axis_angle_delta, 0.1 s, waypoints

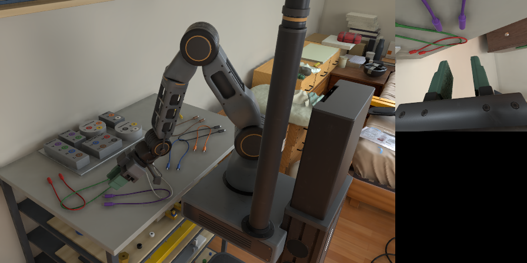R 398 258 90, 45 62 -64, -81 58 0, 31. Base. Camera -283 806 772, 48 -72 -50, -82 -58 4

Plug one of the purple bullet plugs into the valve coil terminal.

position: 0.1 0.5 -1.7; gripper: 2.3
base: 0.0 0.0 0.0
